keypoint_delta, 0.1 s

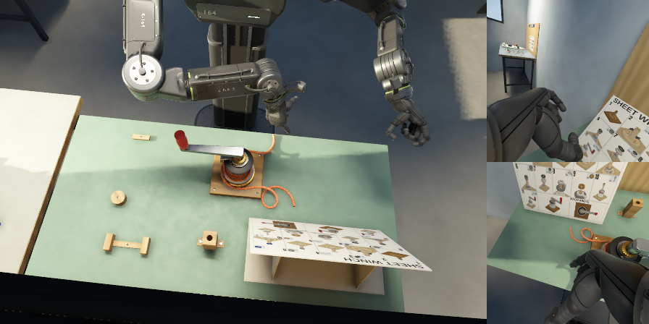R 179 835 532, 57 69 46, -17 64 -75, 61, tips 12 -11 103, 13 89 104, 5 37 62, -8 34 55, -18 33 50. L 442 738 390, -28 57 -77, -94 0 34, 26, tips 13 -13 90, 14 -66 91, 6 -37 62, -9 -34 55, -19 -34 49. Camera 1819, 4 91 41, 100 -4 0

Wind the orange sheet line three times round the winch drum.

R501496499500500500501500501t500500501i500501500m500500500r500500500l500500500 L500500500496500501504500498t500500501m500500500r500500499l500500499
